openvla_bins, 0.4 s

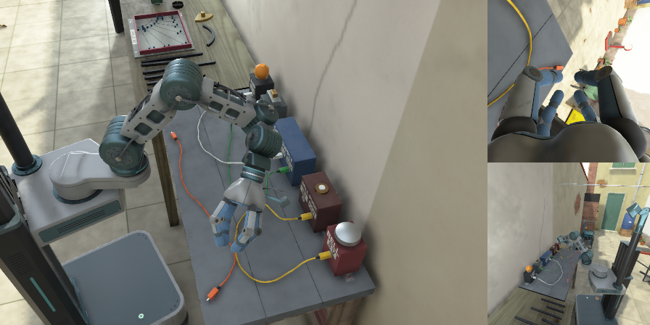R -32 195 1029, -31 95 -5, -83 -30 -48, 36, tips 0 -28 158, 27 0 157, 0 27 158, -27 0 157. Camera 990, 0 -70 -71

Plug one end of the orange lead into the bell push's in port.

112 146 122 129 150 150 57 128 128 128 128 128 128 128 128 128 128 128 128
